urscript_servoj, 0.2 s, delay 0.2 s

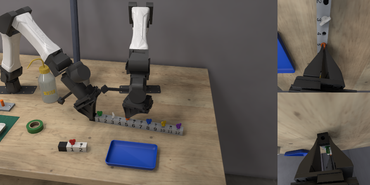R joints 58 21 109 13 80 -14, 279 94 20, 15 59 -79, -97 25 0, 25. L joints 4 2 121 57 90 70, 312 242 44, 1 -1 -100, -92 40 -1, 2. Camera 1117 256 710, -82 3 -57, 3 100 1
servoj([1.0193, 0.3606, 1.9082, 0.2339, 1.3894, -0.2415]) # right
rq_move(171) # right
servoj([0.0632, 0.0314, 2.1039, 0.9959, 1.5649, 1.2270]) # left
rq_move(247) # left

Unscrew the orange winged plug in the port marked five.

rq_move(206) # right
servoj([0.0615, 0.0207, 2.1144, 0.9978, 1.5679, 1.3055]) # left
rq_move(255) # left
